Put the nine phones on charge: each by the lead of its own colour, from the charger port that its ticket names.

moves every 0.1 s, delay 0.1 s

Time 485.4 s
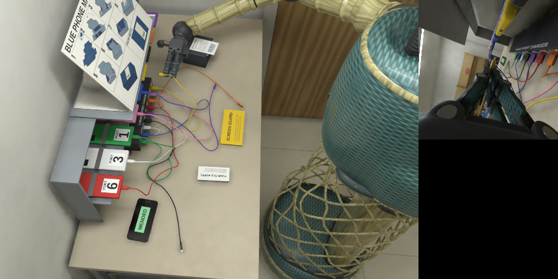C559 R460811516482500402500600500006e580762584

R487498500500502500500
R482497500e490503492
R482497501500502500500
R484499501
R489499500500501500500
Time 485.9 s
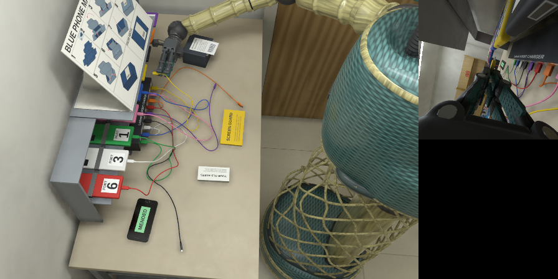C559 R453810516480500402500600500006e576764581

R494499500
hold
hold
hold
R500501499
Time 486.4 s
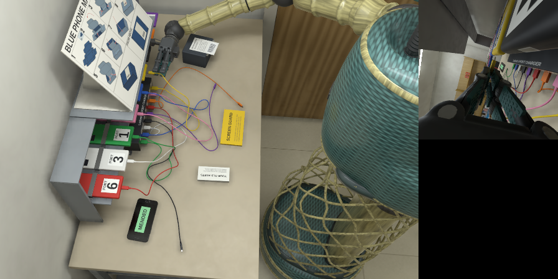C559 R450810517479500402500600500006e573764579

hold
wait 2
R499500500
R497500500
R495500500
R494500500
